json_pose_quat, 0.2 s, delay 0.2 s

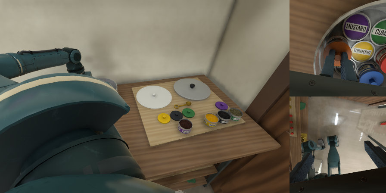R 338 -239 251, 0 0 -100, 1 -100 0, 110. L 117 674 55, -2 0 -100, 92 -40 -1, 14. Base. Head 55 40. Camera 77 69 484, 43 63 -65, 82 -57 0
{"right": {"position": [0.338, -0.239, 0.251], "rotation": [0.002, 1.000, 0.004, 0.000], "gripper": 0.110}, "left": {"position": [0.117, 0.674, 0.055], "rotation": [0.003, -0.837, -0.546, 0.008], "gripper": 0.014}, "base": [0.000, 0.000, 0.000], "head": [0.967, 0.704]}

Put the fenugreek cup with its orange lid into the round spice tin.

{"left": {"position": [0.118, 0.675, 0.055], "rotation": [0.004, -0.838, -0.546, 0.009], "gripper": 0.029}}
